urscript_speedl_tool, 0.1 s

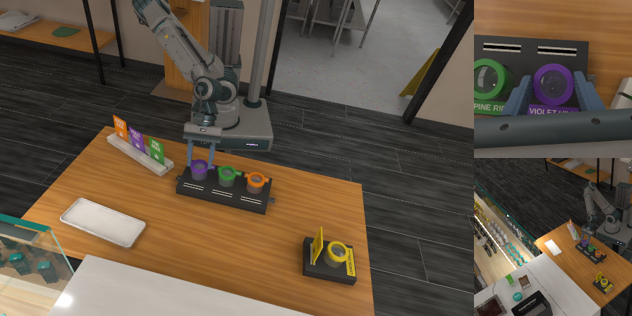R -48 671 683, -5 85 -53, -100 -1 7, 52. Camera 748, 7 68 73, 100 -10 0

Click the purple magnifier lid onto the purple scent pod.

speedl(in_tool([0.009, 0.003, -0.019, 0.00, 0.00, 0.00]), a=5)
rq_move(157)
